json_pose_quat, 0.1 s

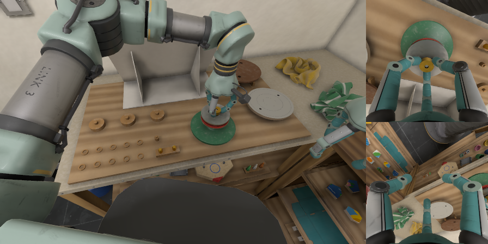R 325 -297 1048, 0 0 -100, 66 75 0, 72, tips 0 -43 146, 38 22 146, -38 22 146. L 495 -49 965, 0 -1 -100, -93 37 0, 26, tips 0 21 147, 19 -11 147, -18 -11 146. Base. Head 8 50. Camera 102 8 1357, 63 9 -77, 14 -99 0
{"right": {"position": [0.325, -0.297, 1.048], "rotation": [0.000, 0.351, 0.937, -0.001], "gripper": 0.072, "thumb": [0.000, -0.043, 0.146], "index": [0.038, 0.022, 0.146], "middle": [-0.038, 0.022, 0.146]}, "left": {"position": [0.495, -0.049, 0.965], "rotation": [0.003, 0.562, -0.827, 0.002], "gripper": 0.026, "thumb": [0.000, 0.021, 0.147], "index": [0.019, -0.011, 0.147], "middle": [-0.018, -0.011, 0.146]}, "base": [0.000, 0.000, 0.000], "head": [0.140, 0.874]}

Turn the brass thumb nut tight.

{"right": {"thumb": [0.000, -0.044, 0.146]}, "left": {"position": [0.495, -0.050, 0.966], "rotation": [0.003, 0.636, -0.772, 0.002], "gripper": 0.030, "thumb": [0.000, 0.023, 0.147], "index": [0.022, -0.013, 0.147], "middle": [-0.020, -0.012, 0.146]}}
